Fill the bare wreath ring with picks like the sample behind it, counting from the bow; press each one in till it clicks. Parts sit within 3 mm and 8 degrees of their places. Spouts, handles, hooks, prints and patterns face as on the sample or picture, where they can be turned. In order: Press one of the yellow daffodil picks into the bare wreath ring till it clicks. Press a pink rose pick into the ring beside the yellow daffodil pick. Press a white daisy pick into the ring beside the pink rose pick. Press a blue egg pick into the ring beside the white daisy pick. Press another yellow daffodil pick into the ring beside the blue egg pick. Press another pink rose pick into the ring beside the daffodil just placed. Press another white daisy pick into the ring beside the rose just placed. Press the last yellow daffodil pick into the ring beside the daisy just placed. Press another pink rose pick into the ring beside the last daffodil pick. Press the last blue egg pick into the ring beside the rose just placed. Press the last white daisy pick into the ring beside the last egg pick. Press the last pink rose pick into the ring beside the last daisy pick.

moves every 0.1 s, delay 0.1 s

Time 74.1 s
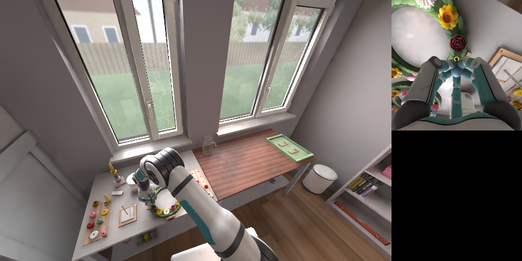C535 R423726364500600500402500522020t500482647i517495647m511515646r490514646l483495646e476589320

R501512499
R501514500
R501516500
R501518499t500518489i474508483m486481486r515480484l523507485
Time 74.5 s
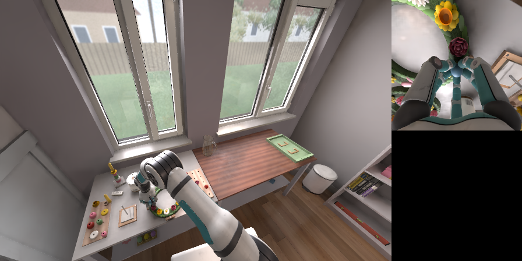C535 R423731365500600500402500522020t500482647i517494647m511515645r490514646l483494646e475592322

R501518499t500521487i472509480m485479483r516478482l526509482
Rt500523486i469511478m483477482r517476480l528510480
Rt500524485i468511476m483477480r518476479l529510479
R502517499
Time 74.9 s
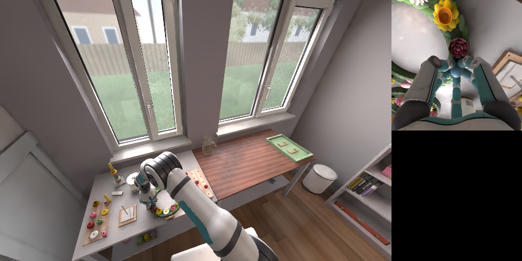C535 R422732365500600501403500522019t500481647i517493647m510514644r490513645l483494645e474593323

R502516499t500519489i475509483m487482486r514481485l523508485
R502510499t500507497i491503496m495493497r505493496l508503496
R502504499t500499500i500501500m500500501r500500501l500500501
R502502499i501500500l499500500
R502501499m500501500r500500499
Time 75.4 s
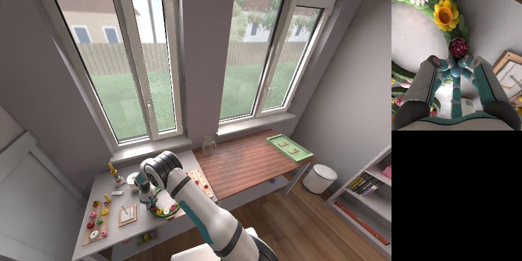C535 R423731365500600500402500522022t500479647i519493647m511515646r489514646l482493646e475592322

R502500499t500500499i500500499m500501499r500501499l500500499
R502499499t500498499i502500499m501503499r498503499l498500499
Rt500493499i507498499m504507500r495507500l493498500
R501497499t500491500i510498500m507510501r493509501l489497501
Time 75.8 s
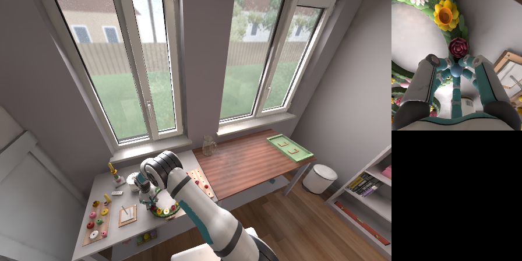C535 R423731364500600500402500522029t500476646i522492646m513518645r487517645l479493645e475592321

R501490499t500494500i507499500m505507501r496507501l493498501
R502482500t500498500i503500500m502503501r498503501
R505474500500499500500m500500501
R511469501500498500500
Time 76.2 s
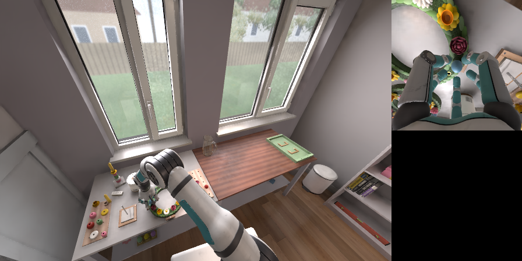C535 R424725364500600500402500521043t500470646i528491646m517524646r483523646l472491646e477587320

R528474503500495500500
R545483506500492500500
R552491507500491500500
R554496507500491500500
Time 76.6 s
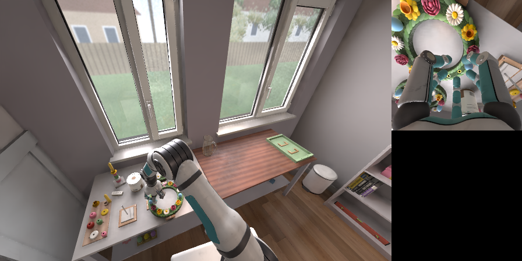C535 R440717367500600500401500511043t500470646i528491646m517524646r483523646l472491646e487575321

R554499506500491500500
R554500506500491500500
R554499507500491499500
R554499507500491499500
